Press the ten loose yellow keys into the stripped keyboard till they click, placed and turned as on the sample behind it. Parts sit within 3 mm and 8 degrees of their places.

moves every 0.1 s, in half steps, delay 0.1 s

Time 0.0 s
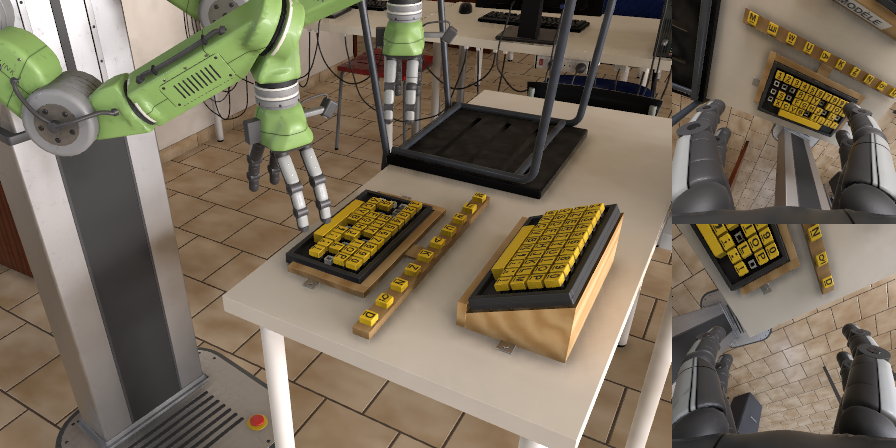C531 R480613458501600501555500417126t518426647i518574647m482574647r482426647e407577459 L529603528501600499481499402126t518574647i518426647m482426647r482574647e454561533

R498498500 L498498500
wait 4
R496500499
hold
hold
R498498500
Lt500499500i500501500m500501500r500499500
R497498496 L500498500t500494500i500506500m500506500r500494500
R496498488500504500500 L506498499t500488500i500512500m500512500r500488500
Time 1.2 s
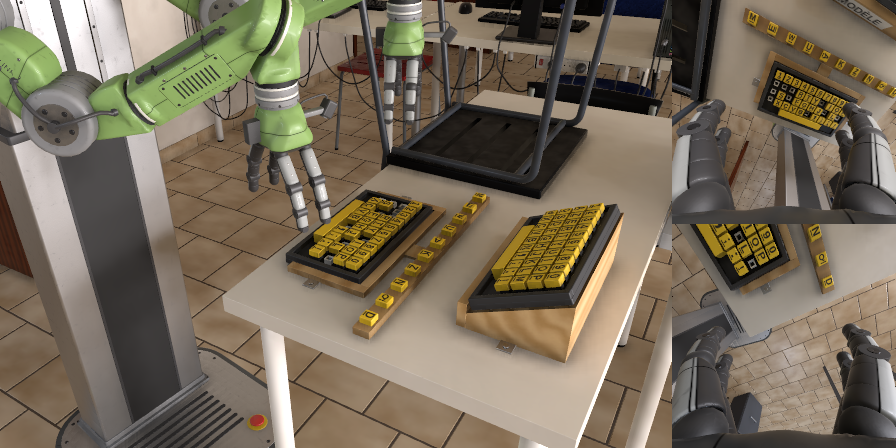C531 R480613457501600501556500417126t518426647i518574647m482574647r482426647e407577458 L530603528501600499481499402126t518572647i518428647m482428647r482572647e455561533

R496500476500508500500 L506498499t500489500i500512500m500512500r500488500
R496500464500510500500 L504498499t500491500i500511500m500511500r500489500
R494498448500514500500 Lt500494500i500511500m500511500r500489500
R490498435500518500500 Lt500495500i500511500m500511500r500489500
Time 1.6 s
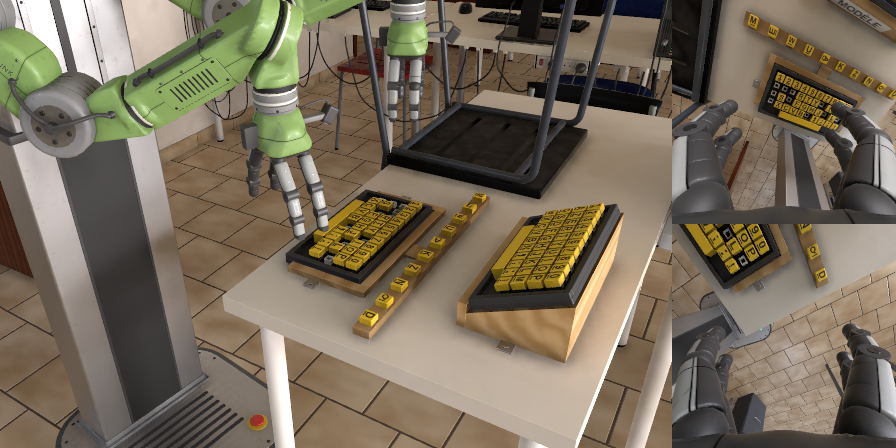C531 R480613448501600501548501412126t518426647i518574647m482574647r482426647e407577456 L531603528500600499481499402096t518558647i518445647m482445647r482555647e456561533

R484500424500522498500 Lt500495500i500511500m500511500r500489500
R481500416500526498500 Lt500493500i500511497m500511497r500489497
R473498409498528500500 Lt500492499i500511492m500511492r500489492
R469498406498528500500 Lt500491500i500512487m500512487r500488487
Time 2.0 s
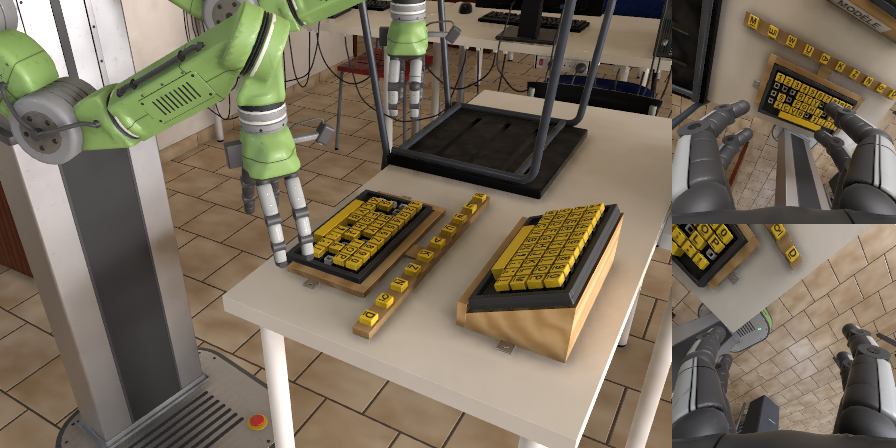C531 R476613433502600501533501406126t518426647i518574647m482574647r482426647e406577452 L531603528501600499481499402076t518550647i518458644m482458644r482542644e456561533

R463500405500530500500 Lt500491497i500512487m500512487r500488487
R459500405500530500500 Lt500491493i500511491m500511491r500489491
R453500410498528500500 Lt500491490i500510496m500510496r500490496
R452498416498528500500 Lt500489487i500506499m500506499r500494499
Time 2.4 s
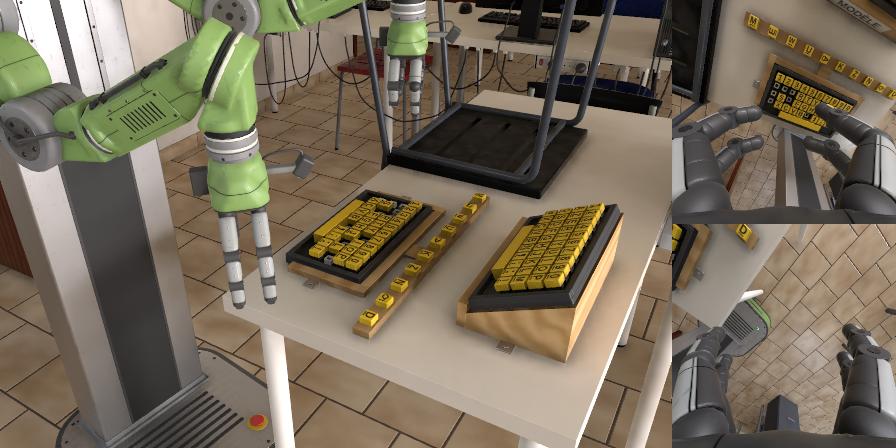C531 R469613413502600501512501401126t518426647i518574647m482574647r482426647e404578446 L531603528501600499481499402049t518538640i518473631m482473631r482527631e456561533

R452498425498526500500 Lt500490491i500505500m500505500r500495500
R453498433498524502500 Lt500492495i500504500m500504500r500496500
R459500444498520502500 Lt500494499
R465500457498516500500 Lt500495500
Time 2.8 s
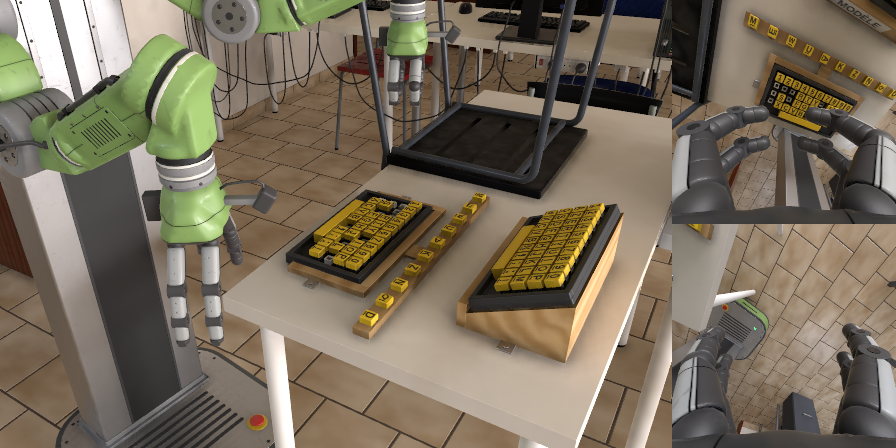C531 R459613397502600501493501400126t518426647i518574647m482574647r482426647e402578442 L531603528501600499481499402031t518526631i518478631m482478631r482522631e456561533

R473500470498510500500 Lt500496500
R481498481500506500500 Lt500495498i500503498m500503498r500497498
R488498490500504500500 Lt500498499i500501500m500501500r500499500
Lt500498499i500504499m500504499r500496499
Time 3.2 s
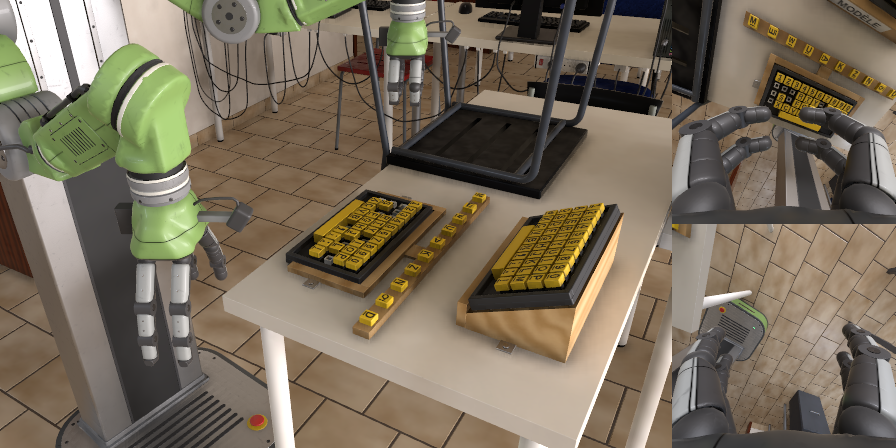C531 R455613394502600501489501401126t518426647i518574647m482574647r482426647e400578441 L531603528501600499481499402025t518521630i518480630m482480630r482520630e456561533

R498498500 Lt500500501i500499501m500499501r500501501
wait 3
L496498501
R496498501
L496498501
hold
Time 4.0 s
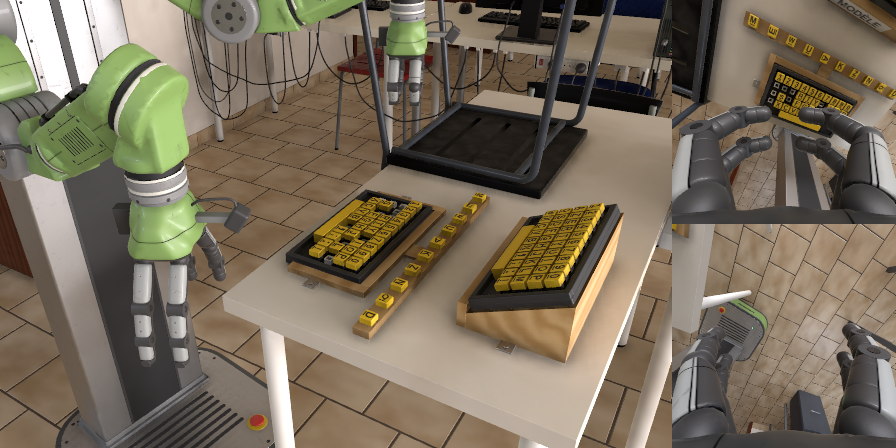C531 R455613393502600500489501401126t518426647i518574647m482574647r482426647e400578441 L530603528501600499481499402026t518521631i518479631m482479631r482521631e456561533

hold
hold
B495499500
B483495500
B467491500
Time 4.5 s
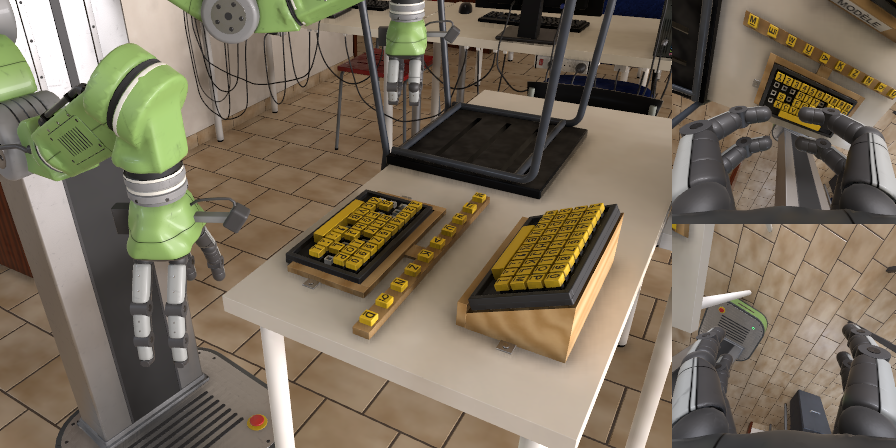C531 R455613394501600501489501401126t518426647i518574647m482574647r482426647e398578442 L530604529500600499481499402026t518521631i518479631m482479631r482521631e453560534

B454487500
B448486500
B449486500
B458488501
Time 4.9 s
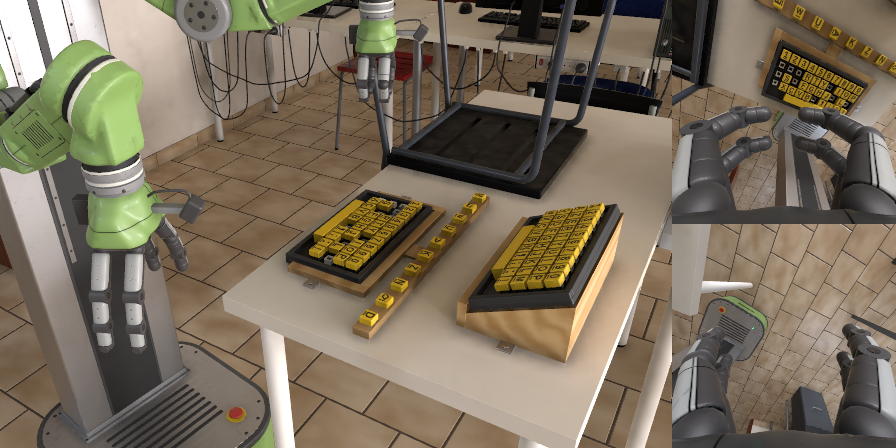C531 R433612405502600500489500401126t518426647i518574647m482574647r482426647e379578452 L508602539501600498481499402026t518521631i518479631m482479631r482521631e434560543

B472492501
hold
hold
hold
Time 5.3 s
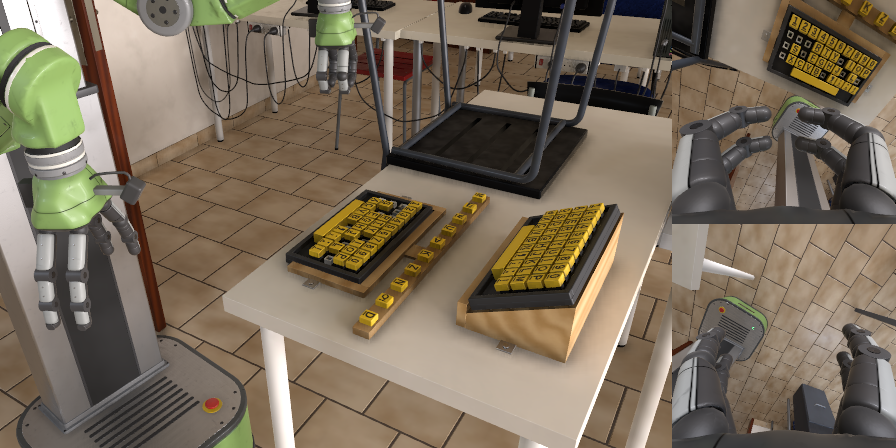C531 R427613407502600500489501401126t518426647i518574647m482574647r482426647e373578454 L502603542501600499481499402026t518521631i518479631m482479631r482521631e428561546

hold
hold
hold
hold
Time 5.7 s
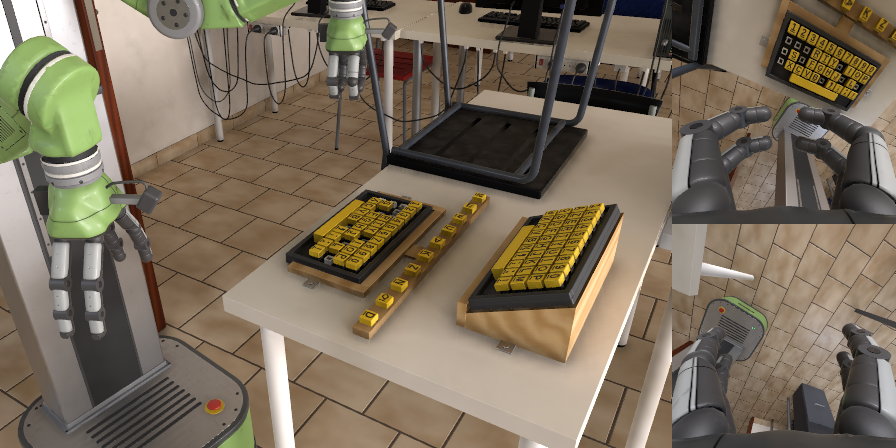C531 R429613407502600501489501401126t518426647i518574647m482574647r482426647e373578455 L503603542500600499481499402026t518521631i518479631m482479631r482521631e428560546

hold
hold
hold
hold
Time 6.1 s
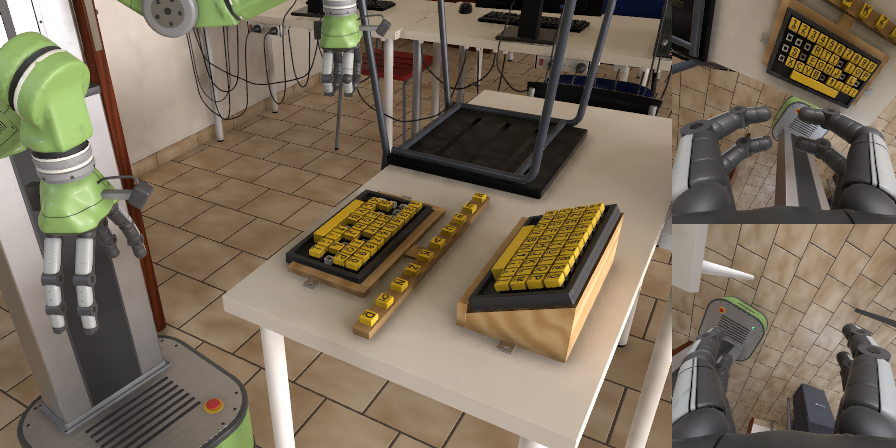C531 R428613407502600501489501401126t518426647i518574647m482574647r482426647e373578455 L503603542501600499481499402026t518521631i518479631m482479631r482521631e428561546

L496498503
L495500507502498500500
L496504513508496499500
L499510518514492498500
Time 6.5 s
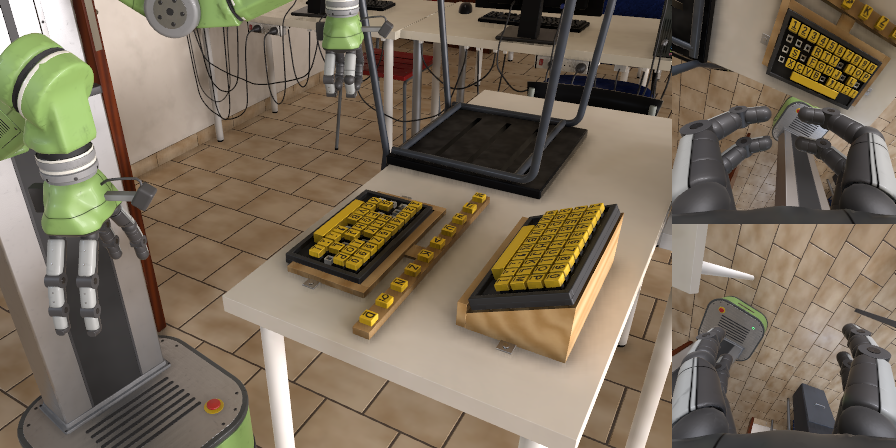C531 R428613407502600500489501401126t518426647i518574647m482574647r482426647e373578455 L503604543501600501482501402026t518521631i518479631m482479631r482521631e428561546

L502514526518490497500
L503514532523486494500
L502516540529484491500
L504514548533482491500e489508498
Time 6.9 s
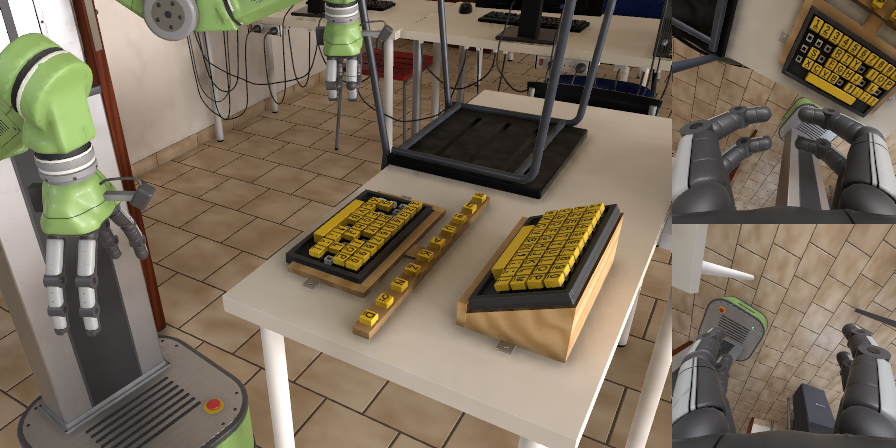C531 R428613407502600501489501401126t518426647i518574647m482574647r482426647e373578455 L504607550503598517492518402026t518521631i518479631m482479631r482521631e427563546

L505512554536482486500e490506500
L509506557542482481500e488510498
L511500559547482476500e486512498
L517490558550484472500
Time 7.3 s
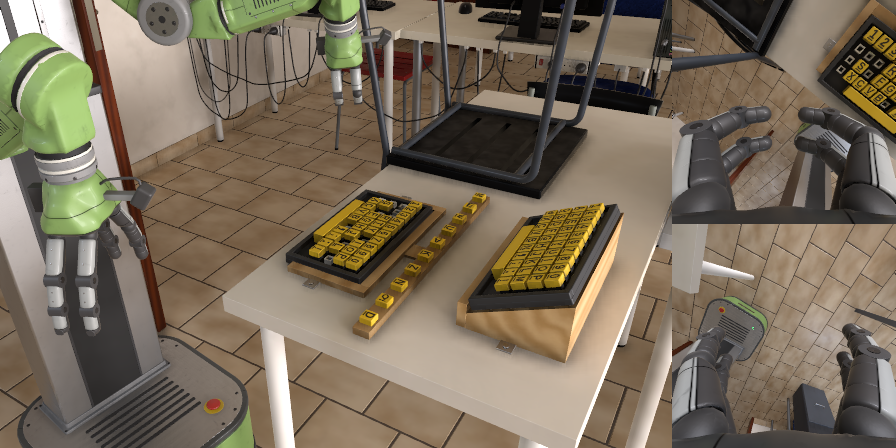C531 R428613407502600500489501401126t518426647i518574647m482574647r482426647e373578455 L506608562510589545509545411026t518521631i518479631m482479631r482521631e424565546

L521480555551486466500
L526468550552492457500
L533454539553498451500e476516504
L538444522552506447500e477512506
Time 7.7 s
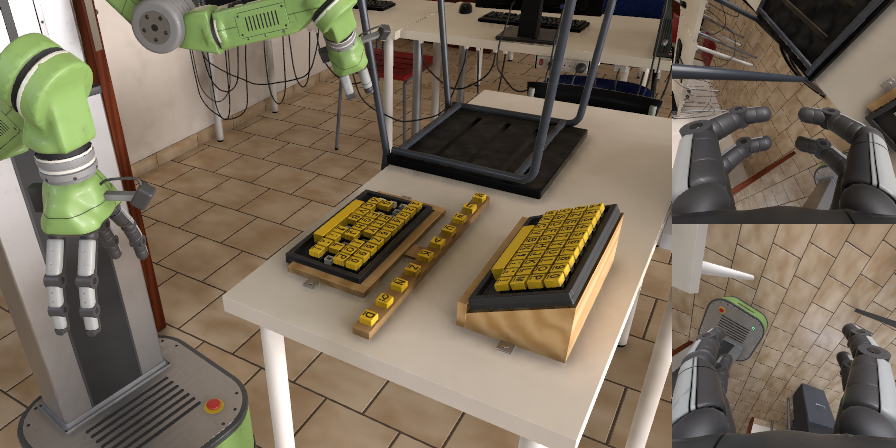C531 R428613407502600501489501401126t518426647i518574647m482574647r482426647e373578455 L512602574527561574530568433026t518521631i518479631m482479631r482521631e420568546

L543434501549514441500e477512506
L545428479547526438500
L549424452543536437500
L546426422539548437500
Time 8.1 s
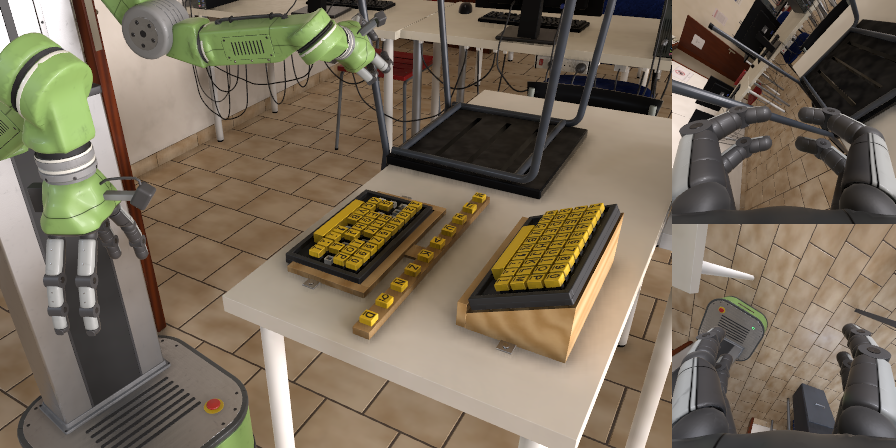C531 R428613407502600501489501401126t518426647i518574647m482574647r482426647e373578455 L523586570556517581551570450026t518521631i518479631m482479631r482521631e416572548

L543432390533562440500
L533446361526574449500
L521462337520582458500
L507484317516590471500e477504518
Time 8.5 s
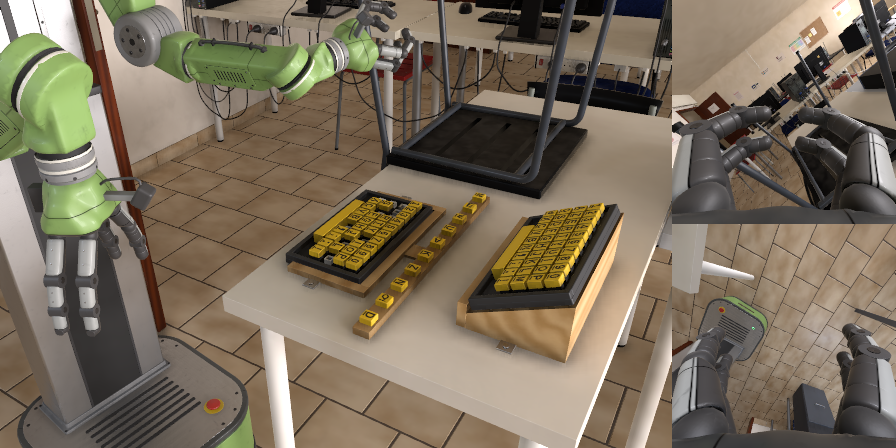C531 R428613407502600501489501401126t518426647i518574647m482574647r482426647e373578455 L531574547584481552551562440026t518521631i518479631m482479631r482521631e410575551

L493508305512594486500
L482530309506594501500
L476542324502586514500
L475546344502576526500
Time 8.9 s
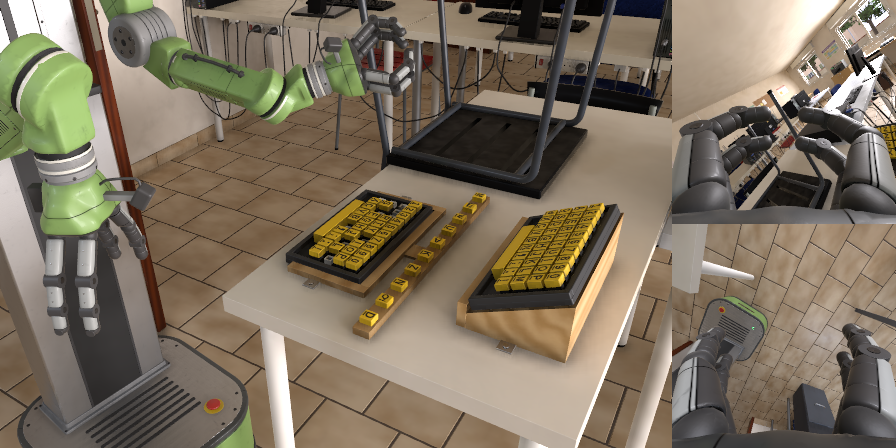C531 R428613407502600501489501401126t518426647i518574647m482574647r482426647e373578455 L530578502596475486505562422026t518521631i518479631m482479631r482521631e408576554

L477542366501568534500
L479532384502558538500e509494493
L480522400502550540500e516490487
Re500500500 L480512412500544540500e520488485
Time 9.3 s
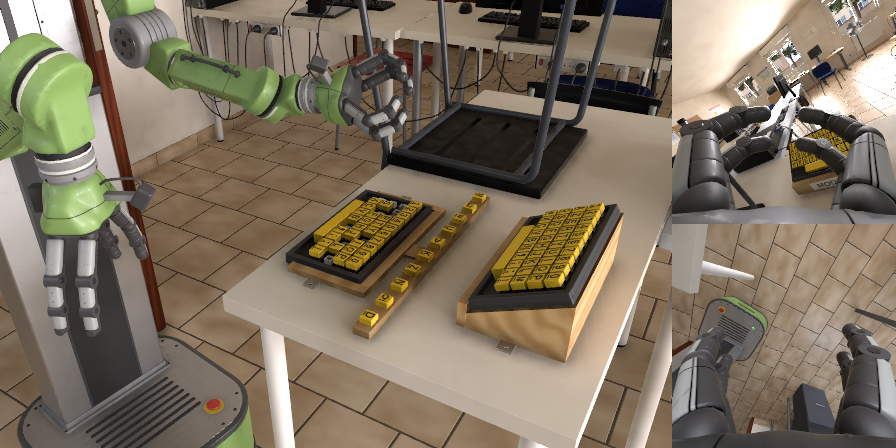C531 R428613407502600501489501401126t518426647i518574647m482574647r482426647e373577455 L526586476586499448458558430026t518521631i518479631m482479631r482521631e410575552

Re502504500 L478506425501540542500e521490482
L479508443505534546500e523492482
Re500502500 L477502455507530545500e523490482
L477498471509522543500e523492482
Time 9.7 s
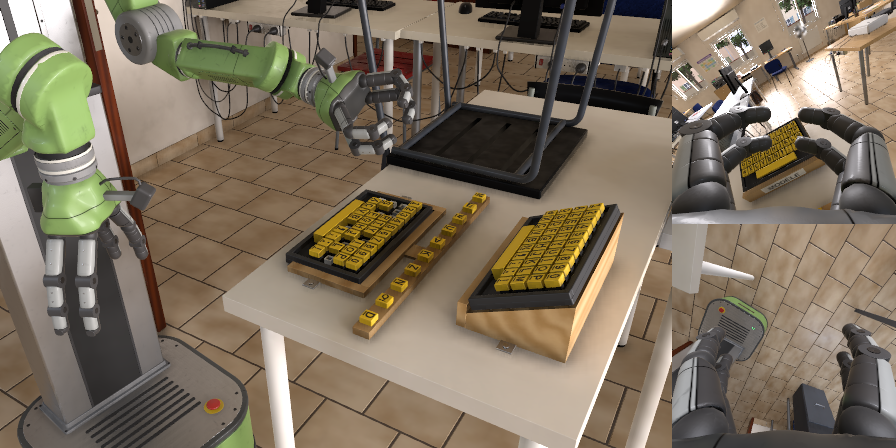C531 R428613407502600501489501401126t518426647i518574647m482574647r482426647e373578455 L521589462567523430428541444026t518521631i518479631m482479631r482521631e414573549

L478498489509516543500e524494484
L483498507511510543500e524494484
L489496520511504541500e524494486
L493496532512498539500e524496486
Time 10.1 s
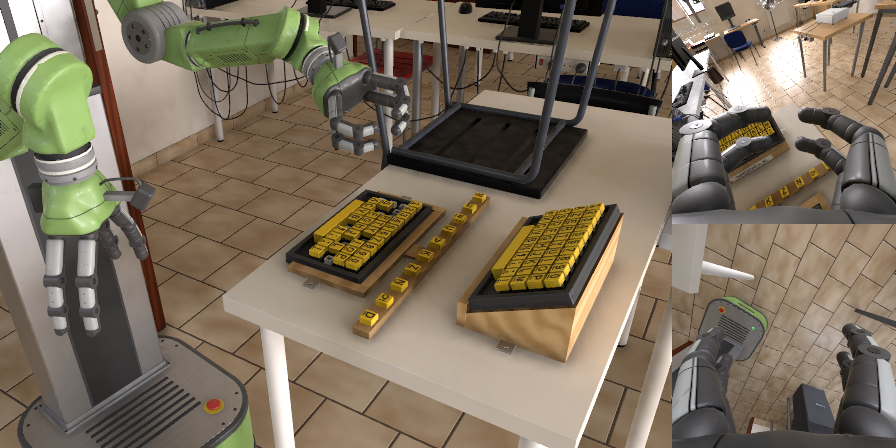C531 R428613407502600501489501401126t518426647i518574647m482574647r482426647e373578455 L517590461553543427415523452026t518521631i518479631m482479631r482521631e419572546

L497496543514492536500e522498488
L500492553514486534500e522500488
L504492560515482532500e523498490
L504490564517480530500e523498490
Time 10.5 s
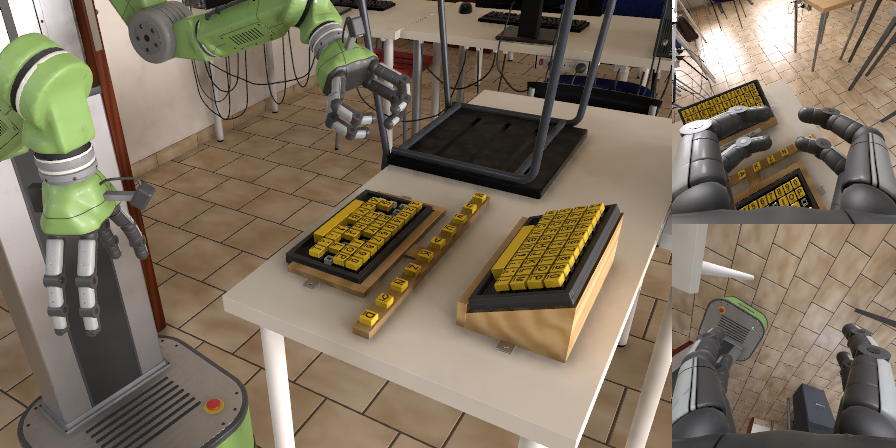C531 R428613407502600501489501401126t518426647i518574647m482574647r482426647e373578454 L517590472544564437416504446026t518521631i518479631m482479631r482521631e422572545

L504488564516478526500e523498492
L504490566516476522500e519498493
L506488566515476518500e519498495
L504488564515478516500e517498495
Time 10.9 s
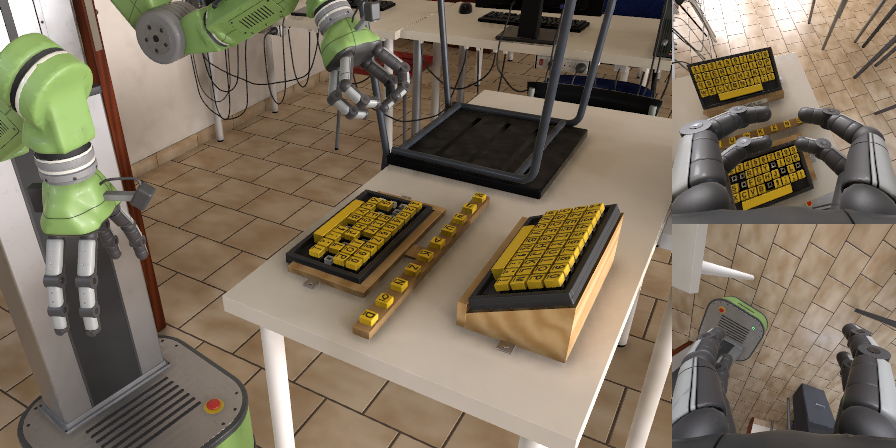C531 R428613407502600501489501401126t518426647i518574647m482574647r482426647e373578454 L517589485542575449425498434026t518521631i518479631m482479631r482521631e426571544

L504488560512478514500e517498495
L503488556512478510500e515498496
Re498494500 L502488550511480508500e514502498
L501490544509484507500e514500498
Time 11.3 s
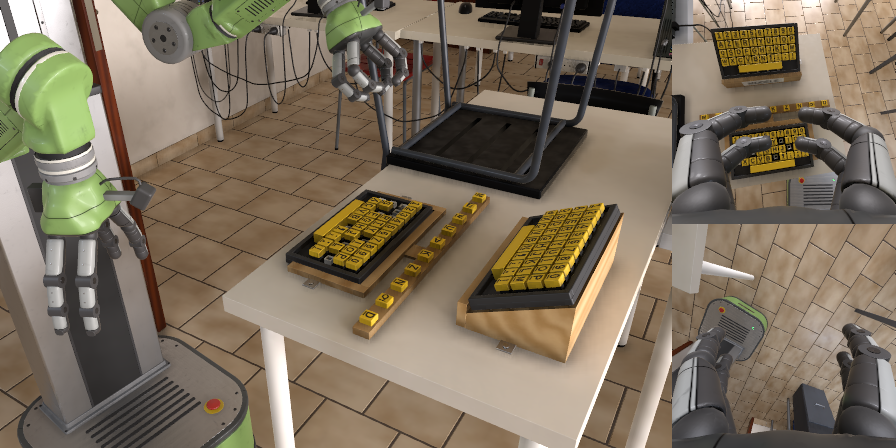C531 R428613407502600501489501401126t518426647i518574647m482574647r482426647e373578454 L518587498542583464437498422026t518521631i518479631m482479631r482521631e428572543

L500490538509486505500e510498498
L499492533507488505500e508498499
L500492522505490503500e506498499
L500494514504494501500e506498499
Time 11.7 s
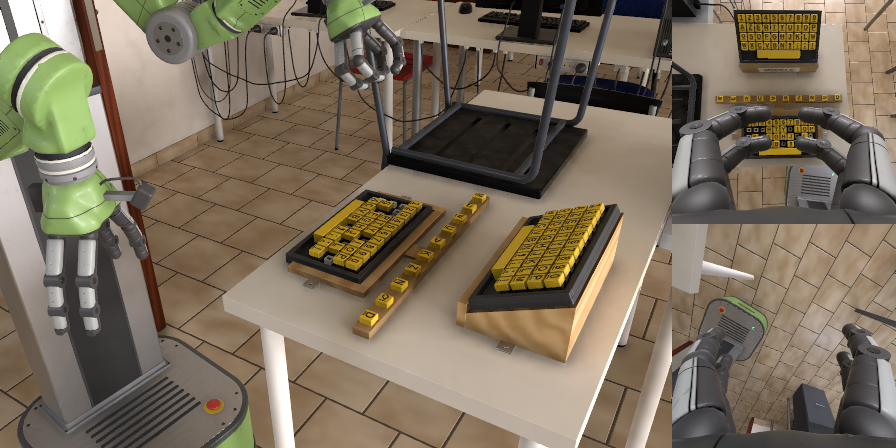C531 R428613407502600501489501401126t518426647i518574647m482574647r482426647e373578455 L518585505542586471444499417026t518521631i518479631m482479631r482521631e429571543

L499496508e504500499
Le502500500
hold
hold
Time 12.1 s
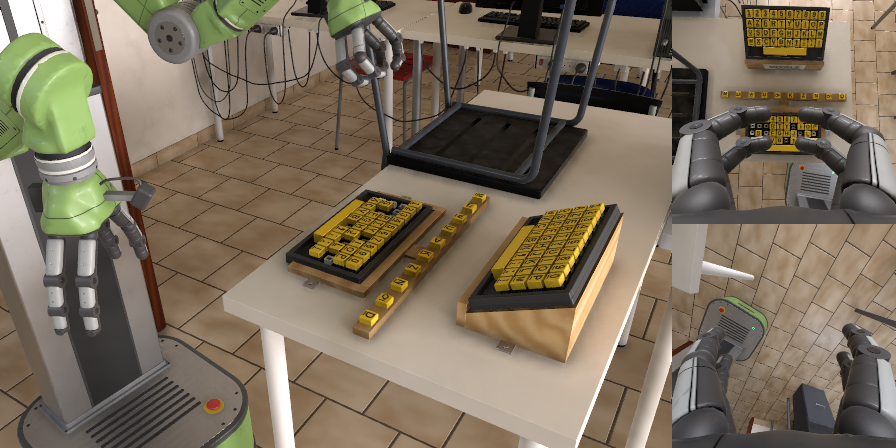C531 R428613407502600501489501401126t518426647i518574647m482574647r482426647e373578455 L519585506542587473445500416026t518521631i518479631m482479631r482521631e430571543

L496510490
L494522477
L493540459498500498500
L493552446
